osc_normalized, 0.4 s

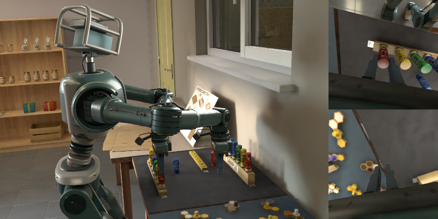R 478 -268 124, -1 1 -100, 16 99 0, 12. L 274 -145 102, 0 0 -100, -1 100 0, 24. Base. Camera 92 -1508 670, 15 96 -23, 99 -16 -5

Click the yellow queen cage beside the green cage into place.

[0.000, 0.000, 0.000, 0.000, 0.000, 0.000, 0.78, 0.001, 0.003, -0.043, 0.000, 0.000, 0.000, 0.61, 0.000, 0.000, 0.000]
